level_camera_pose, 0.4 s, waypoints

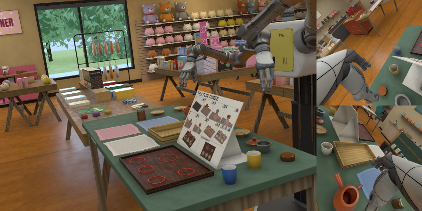R 173 365 2196, 0 100 0, -56 0 -83, 104, tips 7 -26 126, 25 129 124, 7 129 124, -11 130 121. L 421 278 1416, 2 100 0, 10 -1 99, 76, tips 12 -9 135, 25 -102 138, 6 -100 135, -11 -44 69. Base. Camera 593, -2 21 98, 99 11 0
R543591799500600500444500417104t500500500i500500500m500500500r500500500 L605570604502600500510499599076t500500500i500500500m500500500r500500500 B500500500

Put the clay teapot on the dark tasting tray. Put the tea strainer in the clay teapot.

R544609799500600500463500407104t500498499 L605607615500600500539500592093t499513499i501493497m500494500r500500503
